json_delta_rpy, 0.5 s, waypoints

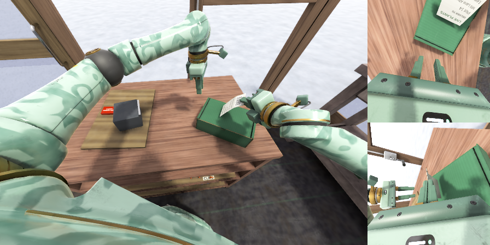R 567 -57 188, 75 48 -46, -4 -66 -75, 0. L 603 123 167, 0 -15 -99, -99 -11 2, 28. Base. Camera 171 27 500, 56 22 -80, 37 -93 0

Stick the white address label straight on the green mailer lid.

{"right": {"position": {"x": 1.7, "y": 13.2, "z": -11.0}, "rotation": {"roll": -0.3, "pitch": -0.1, "yaw": -0.6}}, "left": {"position": {"x": -14.0, "y": -36.9, "z": -19.3}, "rotation": {"roll": 1.6, "pitch": -1.3, "yaw": -10.2}}, "base": {"forward": 0.1, "left": -0.1, "turn_left": 0.0}}
